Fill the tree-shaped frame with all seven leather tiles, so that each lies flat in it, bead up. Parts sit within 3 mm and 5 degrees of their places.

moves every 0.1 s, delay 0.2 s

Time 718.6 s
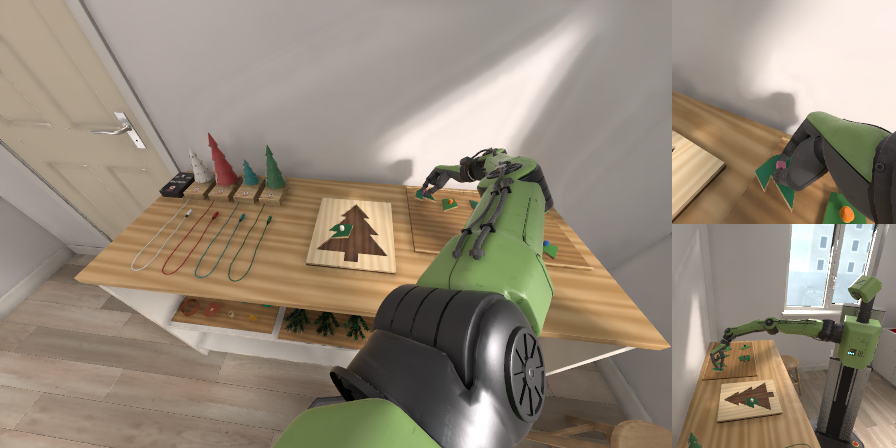C545 R581626414448585494493503600003t515533624i516558625m507544564r490542556e579566331 E451546

hold
B499500501
B494500508
R500499499 B485500520
R499499499 B474499534
B464499546
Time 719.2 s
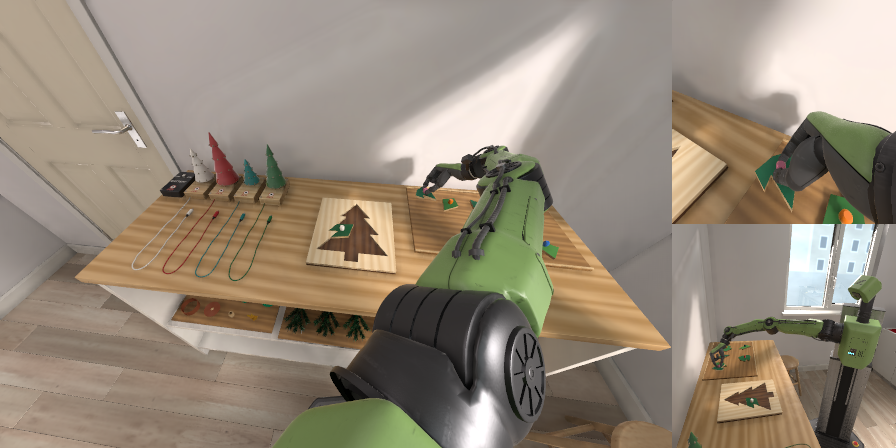C545 R581626414448585493492503600003t515533624i516558625m507545563r490543555e579565331 E451546

R499499499500500500500 B455498556
B448497565
R499499500 B444496572
B442496574
B443496573
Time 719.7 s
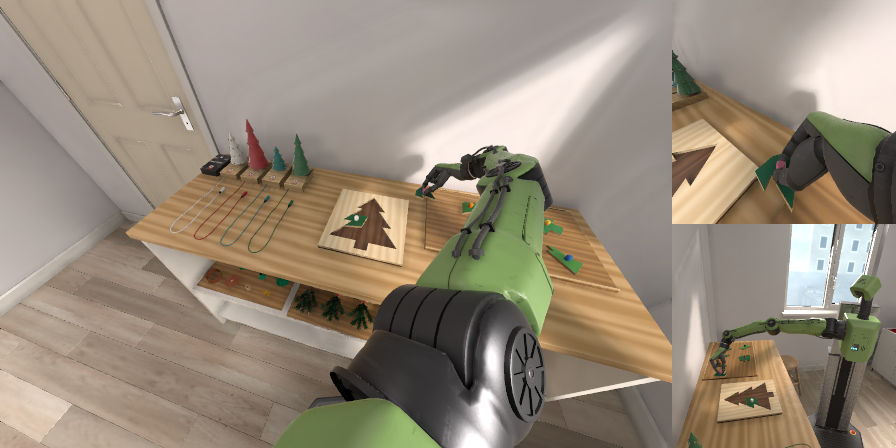C545 R581625414448585493492503600003t515533624i516558625m507545563r490543555e578565332 E451546

B445496570
B449497564
B455497555
R501500500 B464498546
B474499533
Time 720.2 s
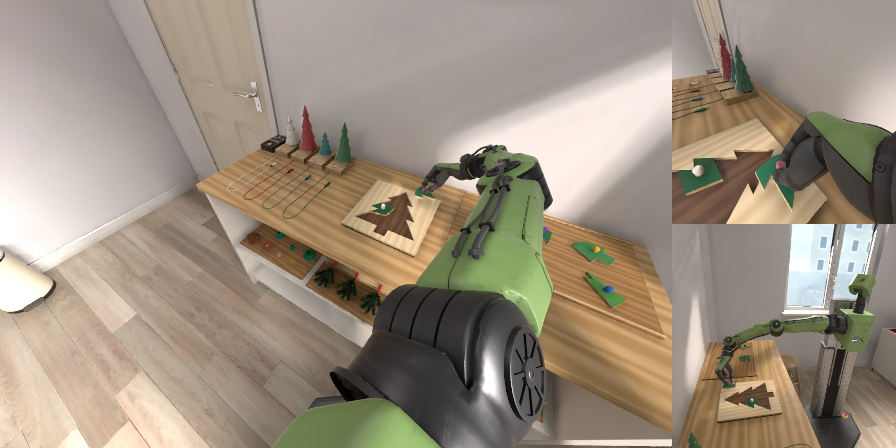C545 R580625415448585493491503600003t515533624i516558625m507545563r490543555e578565332 E451546

B484499519
R500501500
R501500500
hold
hold
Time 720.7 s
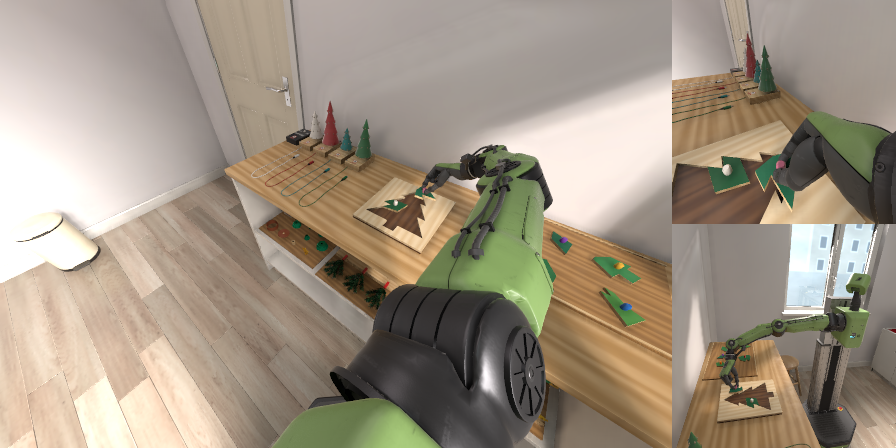C545 R580625415448585493492503600003t515533624i516558625m507545563r490543555e578565332 E451546

hold
hold
hold
R499499507501504500500 B500500500
R498498515503508500500
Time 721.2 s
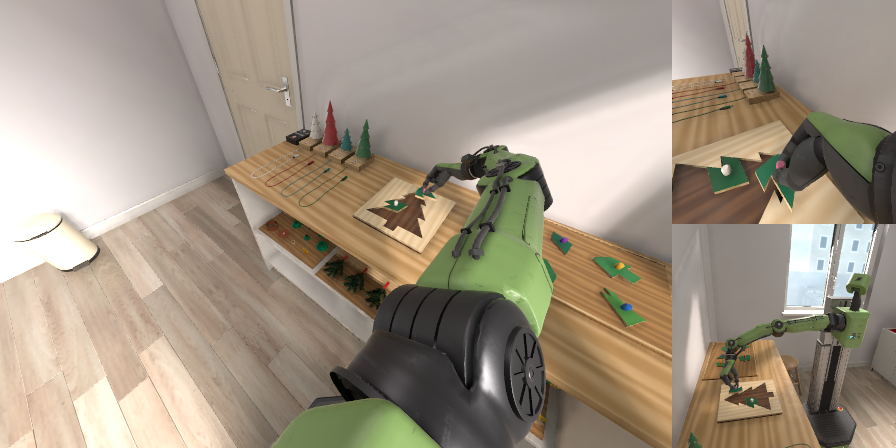C545 R581625414448585493492503600003t515533624i516558625m507545563r490543555e578565332 E451546

R497497522505512501500
R496497527507515502500
R496496529508516502500
R497495528508516502500
R498495526508516502500
